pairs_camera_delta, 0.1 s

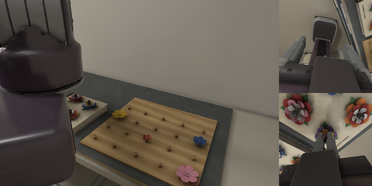R -327 26 777, -3 90 44, 37 42 -83, 11. L -480 -60 516, -4 90 44, 92 -14 36, 94. Base. Camera 469, 4 -90 -44

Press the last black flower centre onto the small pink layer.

R: position x=+0 y=+5 z=+2 rotation rx=+0.0 ry=+0.0 rz=+0.1 grip=-11 | L: position x=+0 y=+0 z=+0 | base forward=+0 left=+0 turn_left=+0.0
